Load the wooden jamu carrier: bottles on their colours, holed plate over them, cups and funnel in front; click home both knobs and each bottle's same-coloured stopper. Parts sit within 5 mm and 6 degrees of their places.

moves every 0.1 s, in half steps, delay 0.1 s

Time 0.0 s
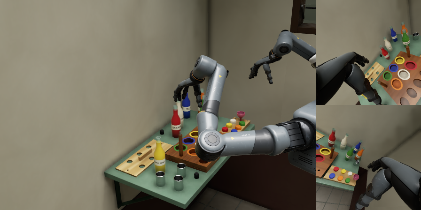C525 R629664673500600500437500578096t517487622i529606624m506607625r482607621e723658658 L531660605500600500562500422096t517513622i529394623m506393625r482393621e539661509

hold
R500496500 L500496500
R500484500e500486500 L500484500e500486500
R500470500e500472500 L500470500e500472500
R502458499e498462501 L502456499e500462503
R502450499e496456501 L502450499e498458504
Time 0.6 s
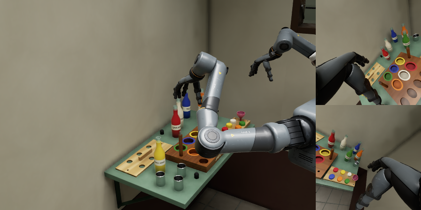C525 R629660673500600500437500578096t517487622i529606624m506607625r482607621e723655658 L531656606500600500562500422096t517513622i529394623m506393625r482393621e539658509

R500454500e498456501 L500454500e500456500
R500458500e500456500 L500458500e500456500
R500456500e502454499 L500458500e500456500
R500460500e500460500 L500460500e500460500
R500462500e500464500 L499462498e500462500
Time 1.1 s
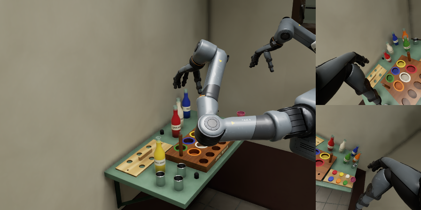C525 R629647673500600500437500578096t517487622i529606624m506607625r482607621e722643658 L532643606500600500562500422096t517513622i529394623m506393625r482393621e539646509

R500464500e500464500 L500462500e500464500
R500466500e502466499 L500466500e499464498
R500466500e500466500 L500468500e500466500
R500466500e500466500 L500466500e500466500
R502466499e500466500 L502466499e500466500
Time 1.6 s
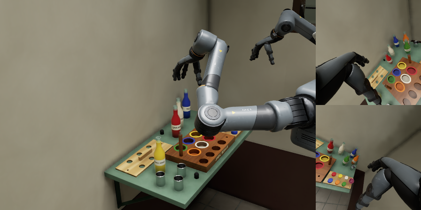C525 R629637673500600500437500578096t517487622i529606624m506607625r482607621e722632658 L531633606500600500562500422096t517513622i529394623m506393625r482393621e539634509

R502474499e506466498 L502474499e501466494
R500488500 L500488500e501480494
R500498500
hold
hold
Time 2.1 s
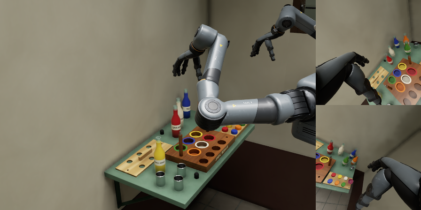C525 R629634673500600500437500578096t517487622i529606624m506607625r482607621e723627657 L532629605500600500562500422096t517513622i529394623m506393625r482393621e539630509

hold
hold
B508500500
B523500500
B538500499
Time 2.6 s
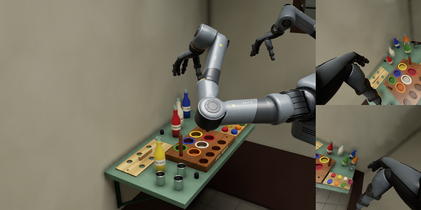C525 R629633673500600500437500578096t517487622i529606624m506607625r482607621e722627658 L531629606500600501562501422096t517513622i529394623m506393625r482393621e539630510

B546500499
B547500499
B541500499
B527500500
hold
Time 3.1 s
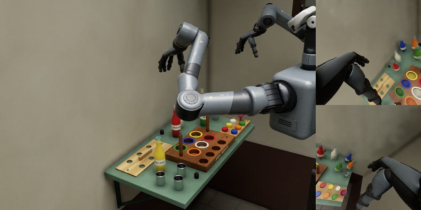C525 R613635694501600499438501578096t517487622i529606623m506607625r482607621e709627676 L515630627501600500562499421096t517513622i529394623m506393625r482393621e525630527

hold
hold
hold
hold
hold
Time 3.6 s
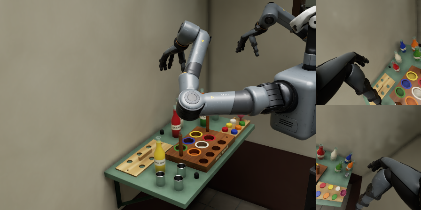C525 R614633692500600500437500578096t517487622i529606623m506607625r482607621e707627677 L517629625500600501562501421096t517513622i529394623m506393625r482393621e523630529

hold
hold
hold
hold
hold
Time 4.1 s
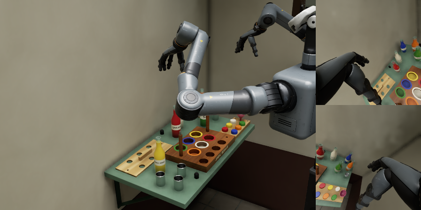C525 R614633693500600500437500578096t517487622i529606623m506607625r482607621e707627677 L516629625500600500562500421096t517513622i529394623m506393625r482393621e523630529

Rr500497501
Rr502477499
Rr505443481
Rr505440456
Rr503460450
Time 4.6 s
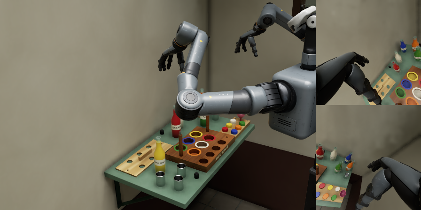C525 R613634693500600500437500578096t517487622i529606623m506607625r486565613e707627677 L516629626500600500562500421096t517513622i529394623m506393625r482393621e523630529

hold
Rr500498487
Rr500500495
R499502498t500504501i500497501m500496500r500501496 L500502497
R492508499t500509502i499491501m500491500 L497508490
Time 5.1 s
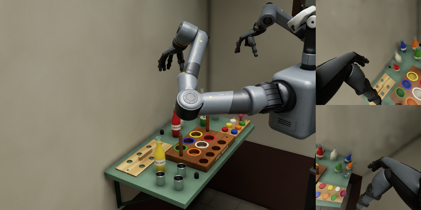C525 R613634693500600500437500578096t517487622i529606624m506607625r487540569e707627677 L516629626500600500562500421096t517513622i529394623m506393625r482393621e523630529

R481518502500498500500t500511501i499489501m500488500r500500499 L491516476500502500500
R464532506500496500500t500512501i499488500m500488500 L484530457500504500500
R450544504500494500500t500512500i499489500m500488500 L477542442500506500500e527494412
R441550503500492500500t500512500i499488500m500488500 L476550435500508500500
R440554504500490500500t500512500i499488500m500488500 L478550433500508500500e530530428
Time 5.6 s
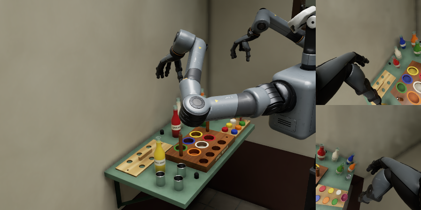C525 R604642694500600499435501576068t517504624i527589625m506590625r487540567e702631679 L512637616500600501559500419096t517513622i529394623m506393625r482393621e527630516

R435560508501490502500t500503500i500498500m500496500 L475554430499508498500e526574449
R429568510501488502500t501517499i500493500m500492499r500500498 L469562422499508498500
R425572508500486500500t500501500i500497500m500497500r500500499 L466566415497510500500
R427572507500486500500t500503500i500495500m500496500r500501500 L465566410497510500500
R428574506501488502500t500512498i499492499m500492499r500501500 L468566411497510500500
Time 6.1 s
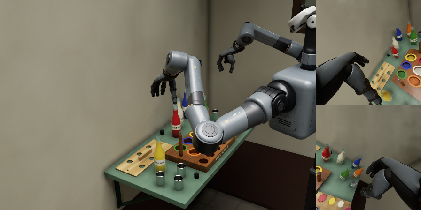C525 R586659696501600499427501568044t517517624i526578625m506578624r487540566e690638682 L504652595500600501552501415096t517513622i529394623m506393625r482393621e536648500

R429576507501488502500t500499500i500499500m500499500r500500501 L469566412497510500500
R428576509501488502500t500498500 L470564417497510500500
R429574510501488502500e447536491 L470562420499510498500
R435568508501490502500e450534488 L473554430500508500500
R445560505500492503500e457530488 L478544443
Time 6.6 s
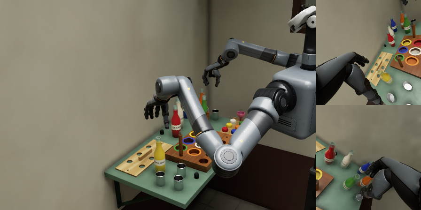C525 R567679698500600499419501559043t517517624i526577625m506577624r487540567e675647681 L496669573501600501544501410096t517513622i529394623m506393625r482393621e551666490

R460546504 L485530458497502500500
R478534505501498502500 L492520473497502500500
R490520503 L499510488
hold
R500502500
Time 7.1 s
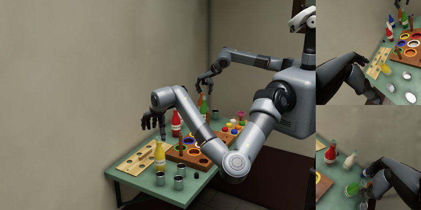C525 R559689699500600500418500557044t517517624i526577625m506577624r487540567e667652679 L493675565500600500542500409096t517513622i529394623m506393625r482393621e557670488

L500500500
R500502500
hold
hold
hold
R500510500t500504500i500496500m500496500
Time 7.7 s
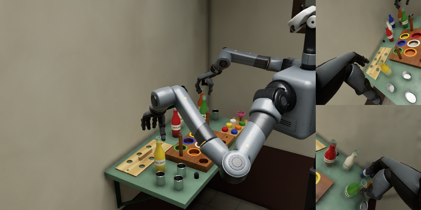C525 R559689699499600500418500557044t517517624i526577625m506577624r487540567e668652679 L493675565500600500542500409096t517513622i529394623m506393625r482393621e557670488

R498524501t500506500i500497500m500498500
R498540501t501521496i499489498m500491498r500500498
R498548501t500501500i500499500m500499500r500500499
R501544502t501513497i499492498m500492498r500500498
R501528502t499491502i500504501m500502501r500500501
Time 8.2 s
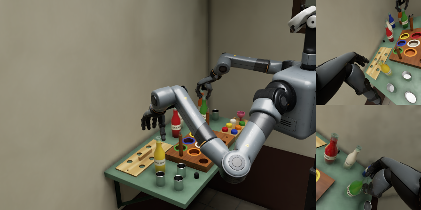C525 R558699699500600500418500557026t517527623i526570624m506571624r487540566e668656677 L493675565500600500542500409096t517513622i529394623m506393625r482393621e557670488

R500512500
Rt499490502
Rt500496500
hold
Rt500506500i500497500m500498500
Rt500511500i499491500m500492500
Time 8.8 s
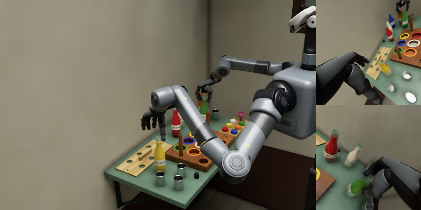C525 R558700699499600500418500557035t517521624i526573625m506573624r487540567e668656677 L493675565500600500542500409096t517513622i529394623m506393625r482393621e557670488

Rt500511500i499488500m500488500
Rt500504499i500497499m500498500
Rt501511497i500495498m500496498r500500498
Rt502520493i499492497m500494496r500500497
R500498500t503524491i499488496m500490495
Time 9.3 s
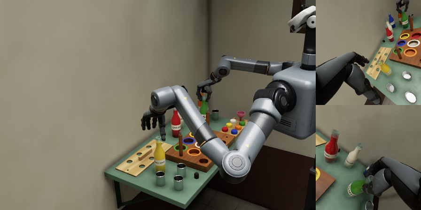C525 R558700699499600500418500557019t517530623i525565624m506565624r487540566e668656677 L493675565500600500542500409096t517513622i529394623m506393625r482393621e557670488

R500488500m500490496r500500497
R500476500t503521492i499487496m500489496r500500497
R500468500
R502470499r500500497
R502478499m500490496
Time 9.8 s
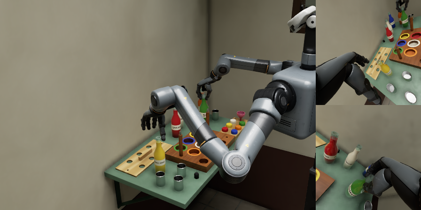C525 R558697699499600500418500557015t517533623i525564624m506564623r487540561e668655678 L493675565500600500542500409096t517513622i529394623m506393625r482393621e557670488

hold
Rr500501498
hold
R500496497
R497492490r500501498
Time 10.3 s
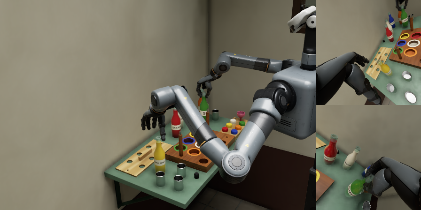C525 R558695699499600500418500557015t517533623i525564624m506564624r487541558e668654678 L493675565500600500542500409096t517513622i529394623m506393625r482393621e557670488

R491488479
R480480462500498500500
R472472445500496500500e475498494
R463464427500494500500e465498492
R459462415500492500500
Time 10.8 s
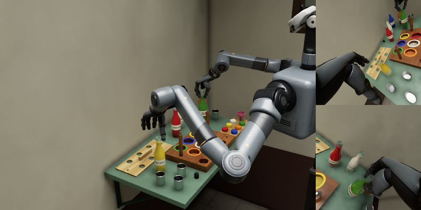C525 R555692692499600500417500556015t517533623i525564624m506564624r487542556e664653677 L493675565500600500542500409096t517513622i529394623m506393625r482393621e557670488

R455466408501490502500
R454470406501490502500
R454478406501490502500
R454484406501488502500
R453492408500488500500e442502469
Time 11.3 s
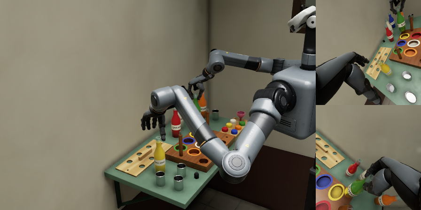C525 R541684665498600501412498547015t517533623i525564624m506564624r487542556e649650673 L493675565500600500542500409096t517513622i529394623m506393625r482393621e557670488

R451500406498488501500
R451504406500490503500
R453504408501490502500
R455504411501490502500 L502498499
R457504414501490502500e450476463
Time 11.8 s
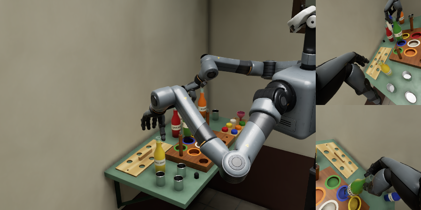C525 R530685643498600500408498539015t517533623i525564624m506564624r487542556e636650665 L493675565500600500542500409096t517513622i529394623m506393625r482393621e557670488

R463506427e458464469
R471504444500496503500e465464474
R482508464e481486482
R491510479
R498508491500498500500
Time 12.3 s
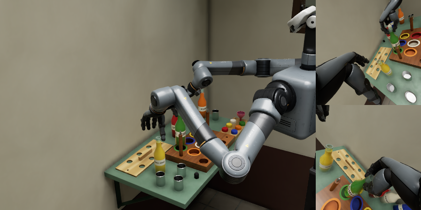C525 R520687625497600501406497534015t517533623i525564624m506564624r487542556e626643657 L493675565500600500542500409096t517513622i529394623m506393625r482393621e557670488

hold
R501498502
hold
hold
R502498499
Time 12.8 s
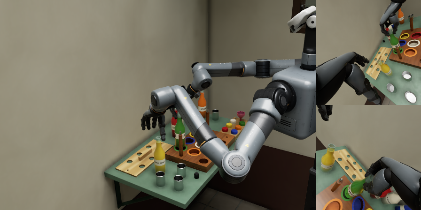C525 R520689625497600501406497533015t517533623i525564624m506564624r487542556e625644656 L493675565500600500542500409096t517513622i529394623m506393625r482393621e557670488

hold
hold
hold
hold
hold
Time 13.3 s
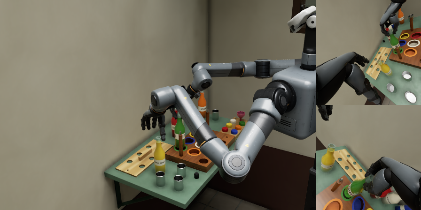C525 R520689624497600501406497533015t517533623i525564624m506564624r487542556e625644656 L493675565500600500542500409096t517513622i529394623m506393625r482393621e557670488

R503494500
hold
hold
hold
R502506499
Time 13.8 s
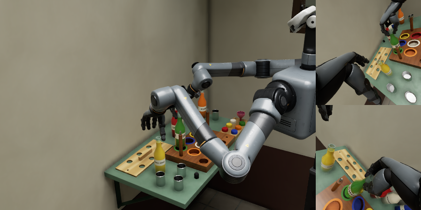C525 R520689624497600501406497533015t517533623i525564624m506564624r487542556e625644656 L493675565500600500542500409096t517513622i529394623m506393625r482393621e557670488

R502514499
R503518500
R503516500
R502520499
R502522499
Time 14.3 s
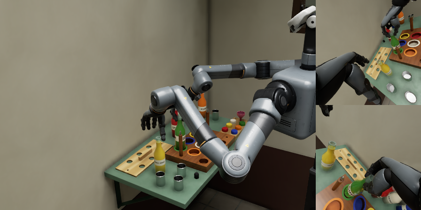C525 R520692624497600501406497533015t517533623i525564624m506564624r487542556e626646656 L493675565500600500542500409096t517513622i529394623m506393625r482393621e557670488

R502520499
R500516500
R500510500
hold
hold
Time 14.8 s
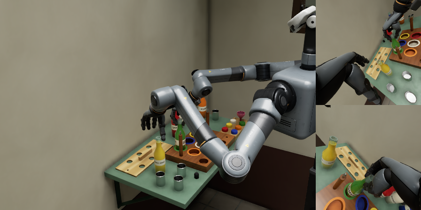C525 R520698624497600501406497533015t517533623i525564624m506564624r487542556e626648655 L493675565500600500542500409096t517513622i529394623m506393625r482393621e557670488

hold
R503500500t501511497i499493498m500494498
Rt501500500i500499500m500499500
Rt500499500i500501500m500501500
Rt500499500i500502500m500502500
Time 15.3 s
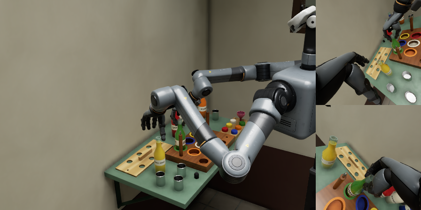C525 R520698624497600501406497533016t517532623i525565624m506564624r487542556e626648655 L493675565500600500542500409096t517513622i529394623m506393625r482393621e557670488

R500498500t500499500i500502500m500502500
R500496500t500498500i500503500m500503500
R500486500t500490500i501509500m500509500r500499504
R502474499t500487500i501511500m500514500r500499505
R502456506500502500500i501507500m500509500r500499505
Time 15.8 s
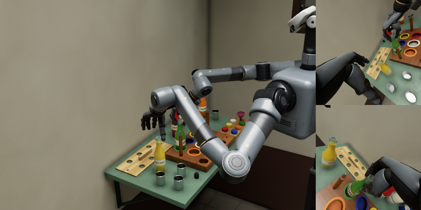C525 R520697624497600501406497533025t517528623i526570625m506569624r487542557e626647655 L493675565500600500542500409096t517513622i529394623m506393625r482393621e557670488

R501440517499504498500m500503500r500499506
R499440547499506498500r500499505e506476513
R497450577499508498500r500500504e515484519
R497466599499510498500r500500502e515490519
R495482611498510497500
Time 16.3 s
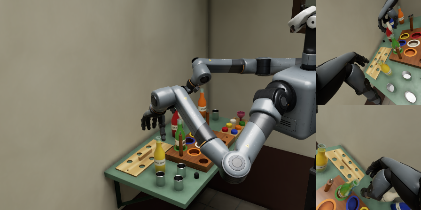C525 R520683634498600500407498537044t517517623i526577625m506578624r487540566e627642658 L493675564500600500542500409096t517513622i529394623m506393625r482393621e557670488

R492502613499510498500
R490514607499510498500
R490522594
R491524579
R492522555
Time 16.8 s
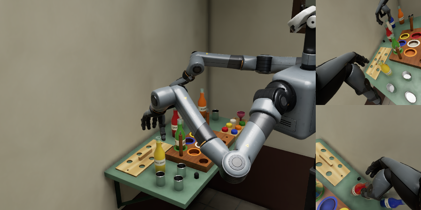C525 R518684662500600499411501545044t517517623i526577625m506578624r487540566e629640660 L493675565500600500542500409096t517513622i529394623m506393625r482393621e557670488

R495520532
R498512514
R501506504502502499500
hold
hold
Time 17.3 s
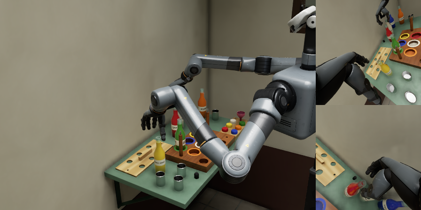C525 R517688670500600499411501545044t517517623i526577625m506578624r487540566e628641659 L493675565500600500542500409096t517513622i529394623m506393625r482393621e557670488

R500502500
hold
hold
hold
R500510500t500504500i500496500m500496500
R497524500
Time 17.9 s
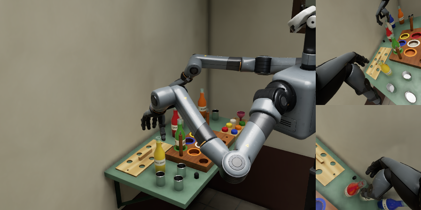C525 R517688670500600499411501545044t517517623i526577625m506578624r487540566e627641659 L493675565500600500542500409096t517513622i529394623m506393625r482393621e557670488

R497542500i500496500m500496500
R498552501501500502500t501505500i500497500
R501544502t500500501i500499500
R501530502t500505500i500497500m500497500
R500514500t500499500i500501500m500500501
